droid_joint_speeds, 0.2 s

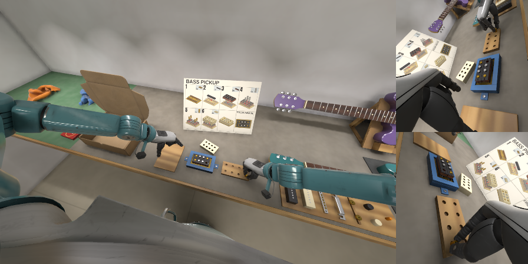R joints 77 42 -122 105 21 -27 63, 410 -131 853, 0 0 -100, 70 72 0, 0, tips 15 33 125, 16 53 126, 6 44 73. L joints 86 67 -119 119 48 -27 30, 393 233 934, 1 0 -100, -71 70 0, 68, tips 15 10 124, 15 -103 125, 6 -43 74. Torso joints 403. Base. Head 16 50. Camera 113 21 1455, 61 18 -77, 27 -96 0

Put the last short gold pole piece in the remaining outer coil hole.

[0.02, 0.01, 0.00, 0.03, 0.01, -0.02, 0.00, 0.99, 0.000, 0.016, -0.005, 0.001, -0.012, -0.007, -0.004, 0.000, -0.006, 0.00, 0.00, 0.00, 0.00, 0.00, 0.00, 0.00, 0.29, 0.000, 0.000, 0.000, 0.000, 0.000, 0.000, 0.000, 0.000, 0.000, 0.000, 0.000, 0.000, 0.00, 0.00, 0.00]
